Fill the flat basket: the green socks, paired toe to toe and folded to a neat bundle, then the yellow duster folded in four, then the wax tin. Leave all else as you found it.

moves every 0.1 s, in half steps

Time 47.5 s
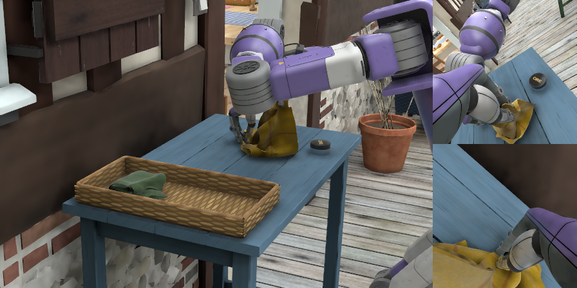C519 R523665739504600499404504527000t515536626i521551626m504548625r487547621e614609765 L547626701500600500465500406000t516461626i523449626m503450625r488453622e522594609

Rt502524492i499490496m500496498
hold
Rt502524491i498489495
hold
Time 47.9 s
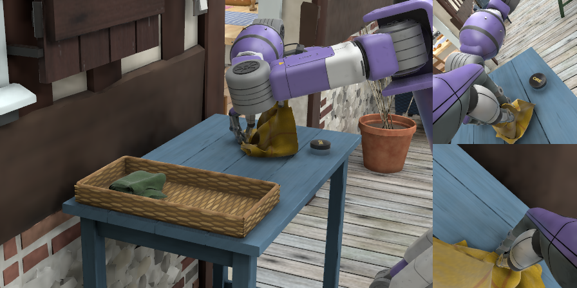C519 R523665739504600499404504527000t515538626i522552626m503549625r487547621e614609765 L547626701500600500465500406000t516461626i523449626m503450625r488453622e522594609

R498498501
R495488502
R490472502
R486456502i500487495
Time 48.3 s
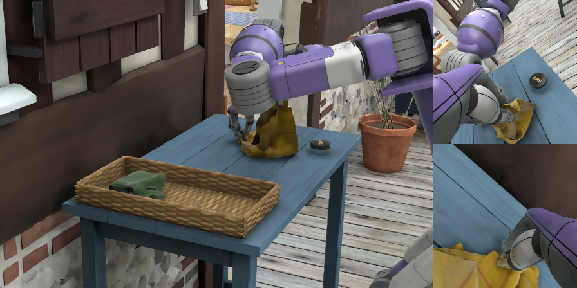C519 R522662739504600499404504528000t514539625i520552626m503550626r487547621e613608765 L547626701500600500465500406000t516461626i523449626m503450625r488453622e522594609

R486456502t503522492e485476507
R489466500
R494478501
hold
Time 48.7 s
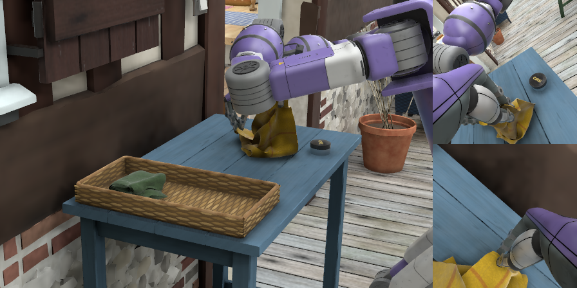C519 R520655739504600499404504528000t514539625i520552626m503550626r487547621e610604766 L547626701500600500465500406000t516461626i523449626m503450625r488453622e522594609

hold
hold
R493488494 L500494496
R483474486498502501500 L502486490
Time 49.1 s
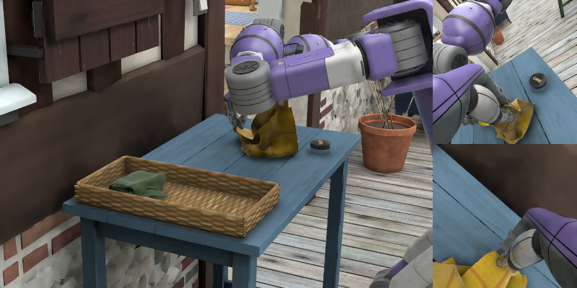C519 R519654739504600499404504528000t514539625i520552626m503550626r487547621e609604766 L547626701500600500465500406000t516461626i523449626m503450625r488453622e521594609

R471454474497506503500 L503478483
R459440464497508503500 L505470478
R455432459497508503500 L506464475
R452426456495508504500 L505462473
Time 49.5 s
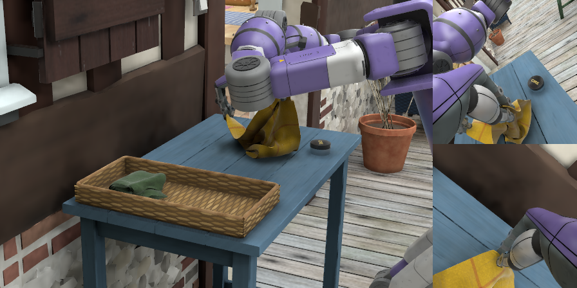C519 R511642731501600497405502532000t514539625i520552626m503550626r487547621e600601762 L548620697500600500465500406000t516461626i523449626m503450625r488453622e521591605

R451422454495510504500 L505462473
R451424454495510504500e438466469 L505462473
R450424452495508504500e439462466 L504460470
R453428453494506505500e443466462 L503460468
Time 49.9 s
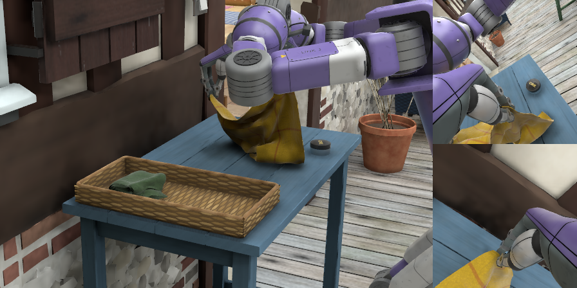C519 R500625721498600493408501539000t514539625i520552626m503550626r487547621e586595755 L549611690500600500465500406000t516461626i523449626m503450625r488453622e520586601

R452428447492506506500e446466459 L498454461
R454434442492504506500 L492452453
R458440436489502505500 L488450449
R458438431487500506500 L485446443
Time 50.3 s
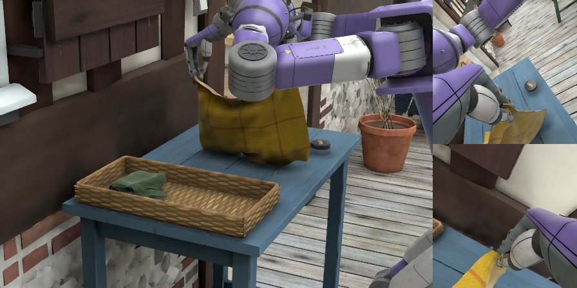C519 R490610708494599485409500542000t514539625i520552626m503550626r487547621e575588745 L548601680500600500465500406000t516461626i523449626m503450625r488453622e521581592

R460442435488500508500 L484448441
R457442434488500508500 L484448441
R459454433489500505500 L483458442e518478448
R461466432489500505500 L480470441e523484444
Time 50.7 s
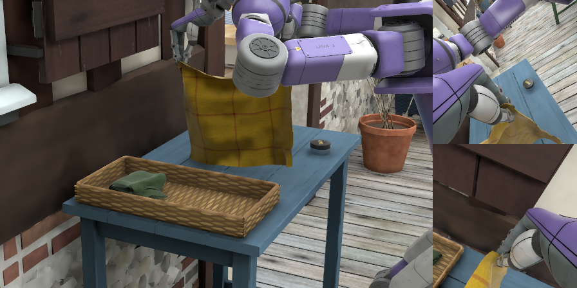C519 R481598693490597477409500541000t514539625i520552626m503550626r487547621e566581733 L544590668500600500465500406000t516461626i523449626m503450625r488453622e525576581

R465494437494500505500 L478496442
R471522445497500503500 L478524446
R483544468 L488544468
R497556493e503528503 L498556495
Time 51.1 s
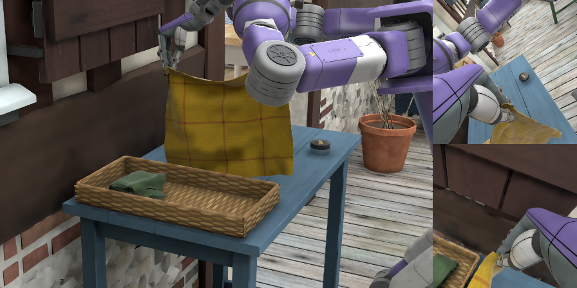C519 R474601681488596474409500541000t514539625i520552626m503550626r487547621e563581723 L540593657500600500465500406000t516461626i523449626m503450625r488453622e531578570

R510564522e516538530 L508564523
R518566545e524544544 L518566545
R524564557504500498500e530542548 L526564556
R529562564507500497500e531534550 L531560563
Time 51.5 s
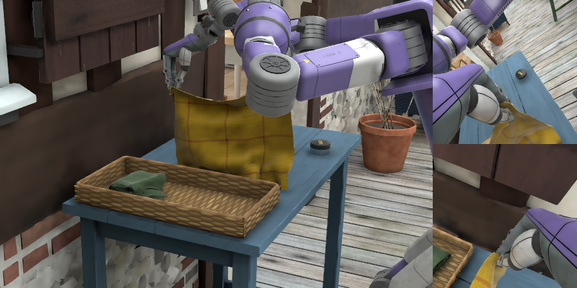C519 R478615690488596475409500542000t514539625i520552626m503550626r487547621e568590731 L543608665500600500465500406000t516461626i523449626m503450625r488453622e529584574

R532558567508500494500 L533558568
R534554570510500493500 L533554573
R533554573513500494500 L534554575
R532552571513500494500 L533552573
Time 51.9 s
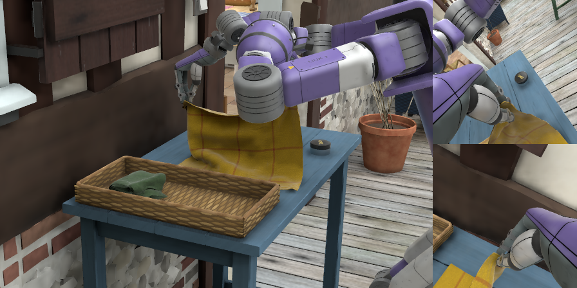C519 R485628705492598483409500542000t514539625i520552626m503550626r487547621e575596742 L551620681500600499465499406000t516461626i523449626m503450625r488453622e524592590

R531550569513500494500 L532550571
R533548573512500492500 L534548575e495530577
R533538573510500493500 L534538575e500522577
R534532575509500496500 L534530575e503522580
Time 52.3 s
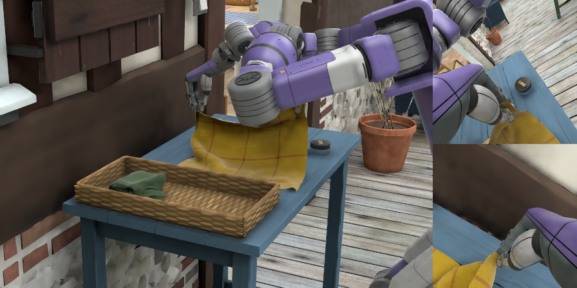C519 R492638721496600491409500542000t514539625i520552626m503550626r487547621e584600750 L558630697500600499465499406000t516461626i523449626m503450625r488453622e523599607

R536526578509500496500e543500542 L536526578e509520584
R534522575507500497500e542496538 L535522577
R532518571507500497500 L533518573
R532520567507500497500 L532518567
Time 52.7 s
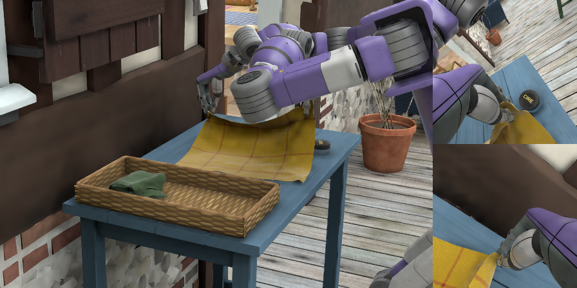C519 R500643738499600498409500541000t514539625i520552626m503550626r487547621e593600758 L566635713500600499465499406000t516461626i523449626m503450625r488453622e526603626

R523512551505500498500 L524514553
R516508535 L516510535
R507504516 L507504515
R502502504
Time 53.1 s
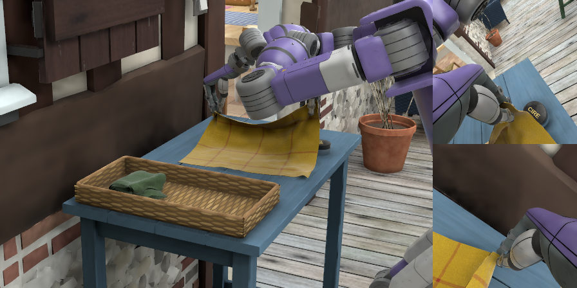C519 R504645746500600500409500541000t514539625i520552626m503550626r487547621e598600761 L569638722500600499465499406000t516461626i523449626m503450625r488453622e529604634

hold
L500500500
hold
R498498495 L501500497
R494496481500494500500 L500500489500498500500
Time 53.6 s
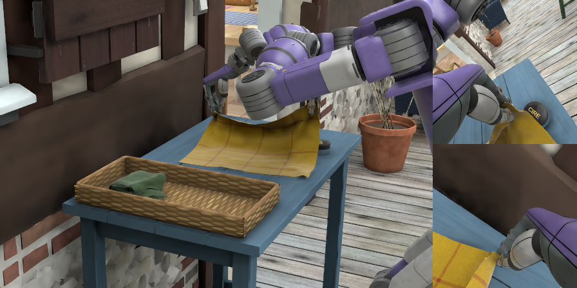C519 R504645746500600500409500541000t514539625i520552626m503550626r487547621e598600761 L570638722500600500465500406000t516461626i523449626m503450625r488453622e529604634

R487494462500486500500 L496500477500494500500
R479490439500478500500 L494500463500490500500
R473490420500474500500e463494477 L492502449500488500500
R471498412500478500500e459498468 L489510437500492500500
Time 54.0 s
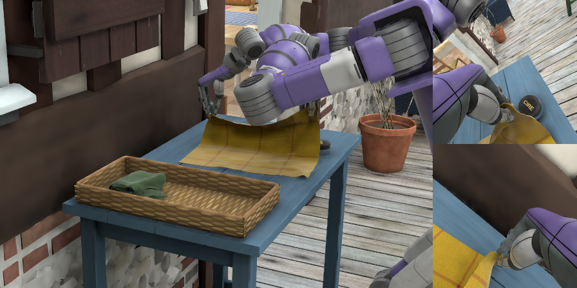C519 R500643733500600500404500528000t514539625i520552626m503550626r487547621e592600758 L568638714500600500471500404000t516461626i523449626m503450625r488453622e527605626

R473508411500484500500e458506462 L483520429500494500500
R475518415 L479530420
R479524428500498500500 L479534424
R485518448 L483526444
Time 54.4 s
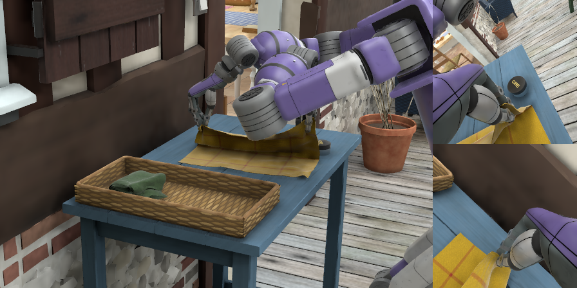C519 R494646715500600500402500520000t514539625i520552626m503550626r487547621e584602748 L564644697500600500474500403000t516461626i523449626m503450625r488453622e527608607

R492512468 L491516465
R496506486
hold
L500500500
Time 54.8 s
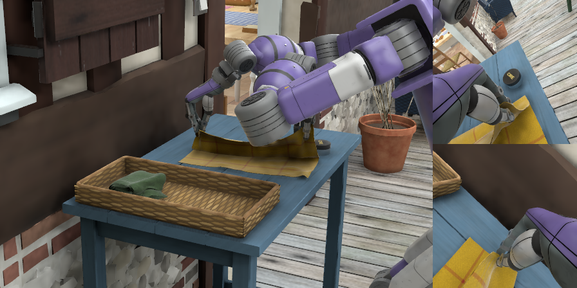C519 R493648711500600500402500521000t514539625i520552626m503550626r487547621e582603746 L563646693500600500474500404000t516461626i523449626m503450625r488453622e528608602

hold
hold
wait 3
R498506490 L498508490
R493514479 L494518476
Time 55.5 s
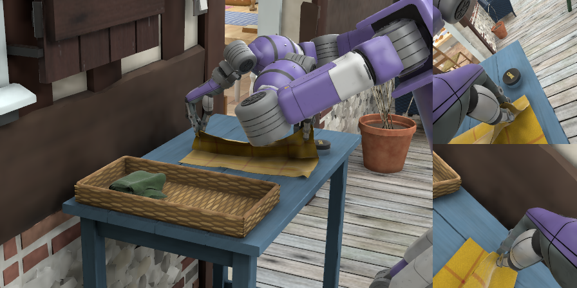C519 R493649711500600500402500520000t514539625i520552626m503550626r487547621e581603745 L563646692500600500474500404000t516461626i523449626m503450625r488453622e528608600

R486526465 L489532461e510498449
R483534457 L486544449e515500436
R486542460 L487552453e520506443
R490546469 L491552467e520510456
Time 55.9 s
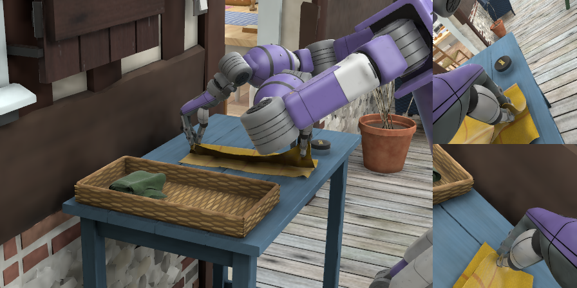C519 R490656702500600500402500520000t514539625i520552626m503550626r487547621e578607738 L560655683500600500474500403000t516461626i523449626m503450625r488453622e531609588

R494542483 L494546483e515510476
R498538495 L497540493e510512489
R500526500 L499526498
R500516500r500501500 L500516500m501505498
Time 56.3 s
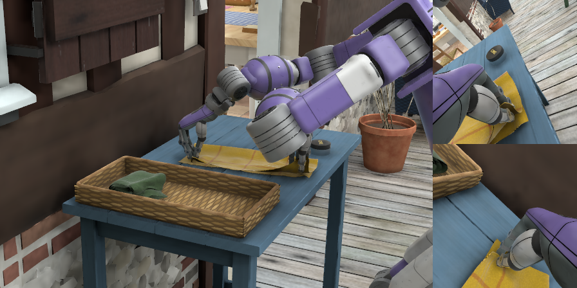C519 R489664700500600500402500521000t514539625i520552626m503550626r487547621e578610735 L559664680500600500474500404000t516461626i523449626m503450625r488453622e534611585

R498506501t502514494i500494497m501500498r500505501 Lt501485494i497507497m501500499r499495500
R496502502t501499498i501509501m501510500r500510501 L499502498t500500498i499495500m500491500r500491500
R495500502t501489499i500508499m501513500r499518501 Lt500509499i499487500m500489500r499480502
R492500501t501485500i500513499m500513500r500513500 L499500498t501510499i499485500m500487500r500486501
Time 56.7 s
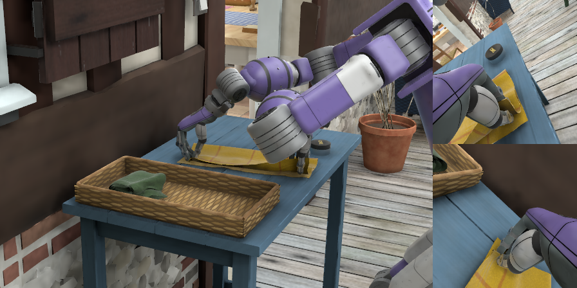C519 R488665700500600500402500520005t515538624i521558626m504558625r487557622e577610734 L559664680500600500474500404003t515463625i522446627m504443625r487443622e534611585

R492500501t500488501i500510499m500510500r501508499 L500498496t500510499i499487498r500492499
R493500503i500507500r501507500 Lt500505500i499494499r501498498
R495500502t500499500i500502500r500505500 L499498498t500501500
R496498502 Lr500499500
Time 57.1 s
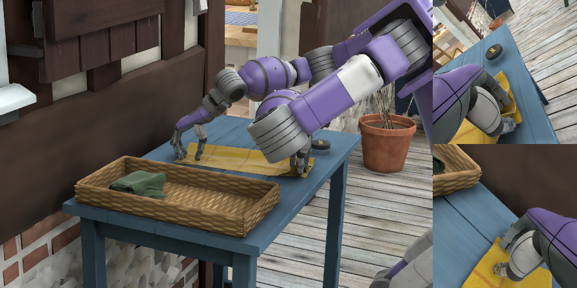C519 R487665701500600500402500520027t515526625i521567625m504568625r488567621e576610733 L559664679500600500474500404023t515472624i521434625m504435625r488435621e534611584

R496500502 L499500498
R498500501 L499500498
hold
hold
hold
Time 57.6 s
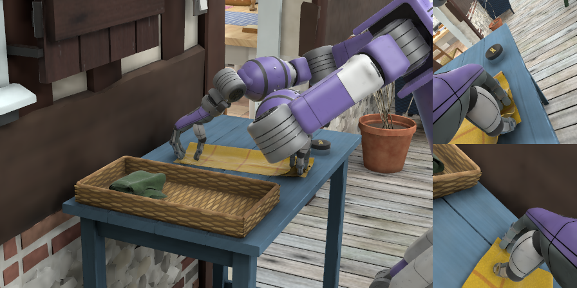C519 R486664701500600500402500520026t515526624i521567625m504568625r487568621e576609733 L559664679500600500474500404022t515472624i521434625m504435625r487434622e534611584

R502486499 L495486498t500503500i500497500m500497500r500497500
R507470501500498500500t500497500i500503500m500503500r500503500 L490472498500498500500t500509500i500492500m500491500r500491500
R523456507500492500500t500491500i500509500m500508500r500508500e513480538 L484462498500492500500t500514500i500487500m500486500r500489500
R541452517500486500500t500486500i500514500m500513500r500512500 L477460502500484500500t500516500i500485500m500485500r500488500
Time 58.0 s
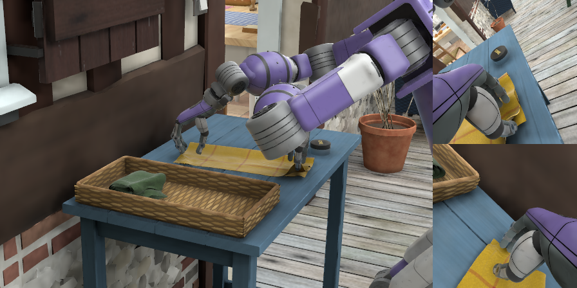C519 R488659701500600500402500518033t515523624i521571625m504571625r487571621e577607737 L557659679500600500476500403038t515479624i521427625m504426625r487426622e533608583

R563458527500478500500t500483500i500516500m500516500r500516500 L473468508500476500500r500489500
R579468534500472500500t500483500i500517500m500517500r500516500 L471478513500470500500m500495500
R589472541499468498500t500488500i500511500r500512500 L470484516500466500500m500498500
R589474541499466498500 L471488518500466500500
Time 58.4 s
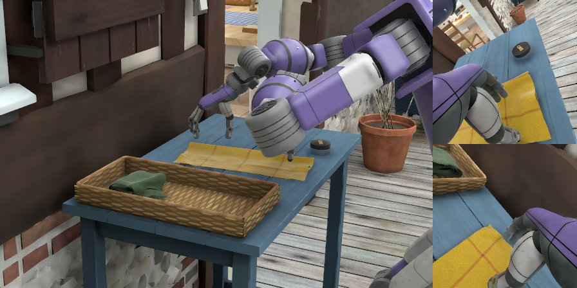C519 R502651707499600500400499502069t515505625i521589625m504589626r487589622e590605753 L551654681500600500494500400059t515490624i521416625m504416625r487416622e533608584

R591476540499466498500e581472571 L471488518500466500500
R591476540499466498500 L471488518500466500500
R591474542499466498500 L471488518500466500500
R591474540499468498500 L470488516501466502500
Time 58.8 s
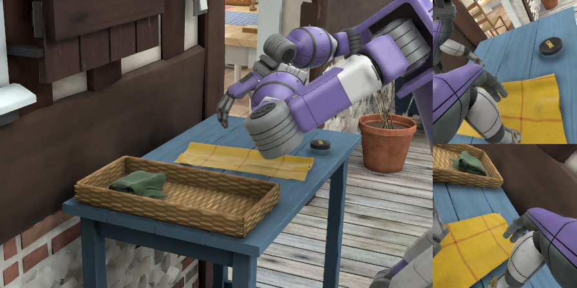C519 R524645717499600500404499474076t515501624i521592625m504592625r487592622e609599767 L544651685501600500524500403060t515491624i521416625m504416625r487415622e532610588

R591474540499468498500 L470488516501466502500
R591476540499466498500 L470488516500466500500e494504529
R591476542499466498500 L469490519500466500500e493502532
R590474543499466498500 L471490518500466500500
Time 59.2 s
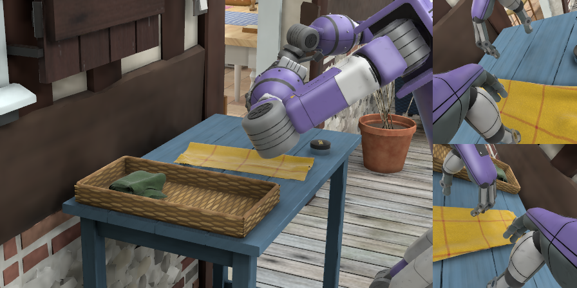C519 R541640725499600500412500453076t515501624i521592625m504592625r487593622e629590775 L538648688500600501545500411060t515491624i521416625m504416625r487415622e531612594

R586476540499468498500 L475494518500466500500
R580478536499470498500 L480500518499466503500
R563482528499476498500 L482506519499466503500
R542488520499484498500 L484510518501466502500
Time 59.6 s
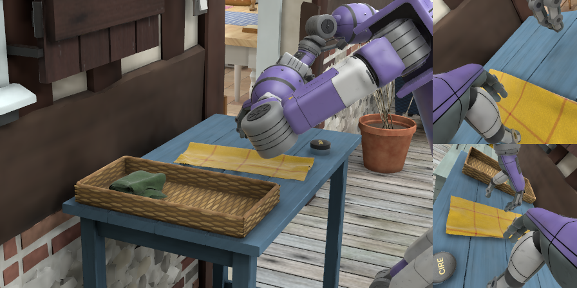C519 R561634734499600500426500433076t515501624i521592625m504592625r487593622e647582776 L532648693500600500569500428060t515491624i521416625m504416625r487415622e532615602

R522494510499492498500 L486512517501466502500
R507498506 L487512519501466502500
R501500502 L487512519501466502500
L487512519500468500500e506510543
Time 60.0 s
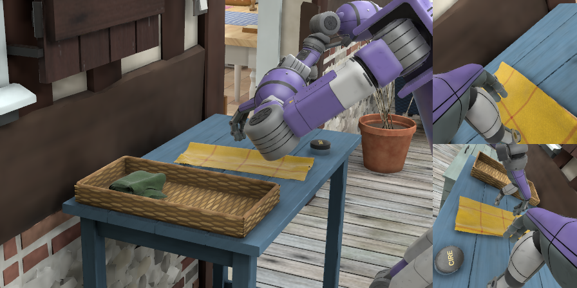C519 R564634735500600500428500431076t515501624i521592625m504592625r487593622e649581776 L529650697499600501586502449060t515491624i521416625m504416625r487415622e534619611

L487510519500468500500e506506543
L487508519501470502500
L491508515501478502500
L494506507501486502500
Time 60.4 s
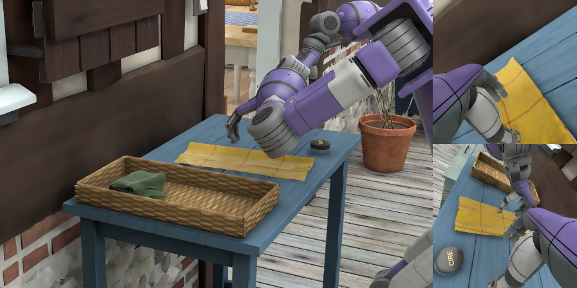C519 R564634735500600500428500431076t515501624i521592625m504592625r487593622e649581776 L527652701498600501595502468060t515491624i521416625m504416625r487415622e536621619

L497502503500492500500
hold
L500500500
hold
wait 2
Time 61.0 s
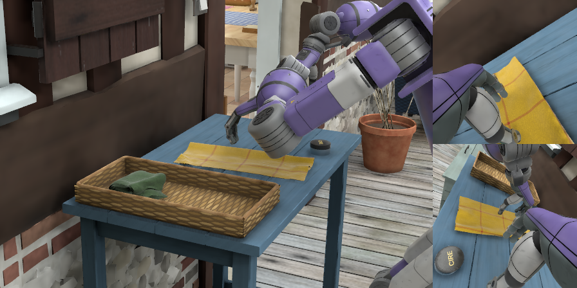C519 R564634735500600500428500431076t515501624i521592625m504592625r487593622e649581776 L526653701498600501596502471060t515491624i521416625m504416625r487415622e536621621

L497512499500502500500
L494526501
L491542500500504500500
L490550498500506500500
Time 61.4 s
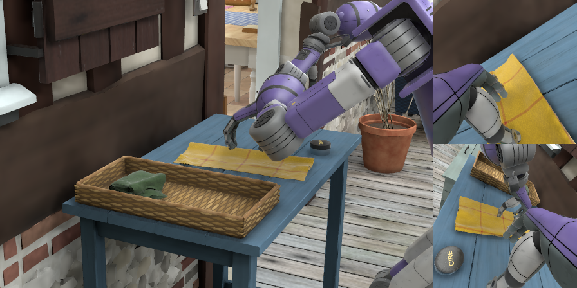C519 R564634735500600500428500431076t515501624i521592625m504592625r487593622e649581776 L525658701498600501595502470060t515491624i521416625m504416625r487415622e537623619

L495542498
L497530499e501504493
L498520501
L498512501
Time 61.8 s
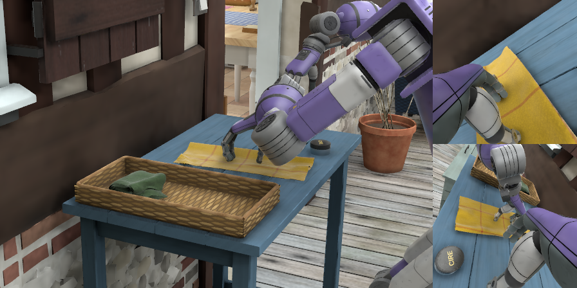C519 R564634735500600500428500431076t515501624i521592625m504592625r487593622e649581776 L524665701498600501595502468060t515491624i521416625m504416625r487415622e538624617

hold
hold
Lt501496500i500503500m500503500r500503500
Lt501494500i500505500m500505500r500505500
Li500505500r500505500
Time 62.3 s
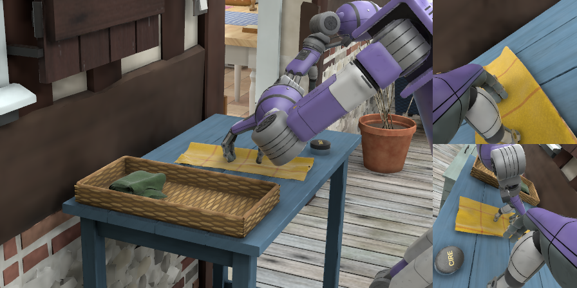C519 R564634735500600500428500431076t515501624i521592625m504592625r487593622e649581776 L524666701499600501595502468056t515490624i521420625m504419625r487419622e538624617

Li500505500m500505500r500505500
Lt500495500i500505500m500505500r500505500
Li500505500m500505500r500505500
Lt500495500i500505500m500505500r500505500
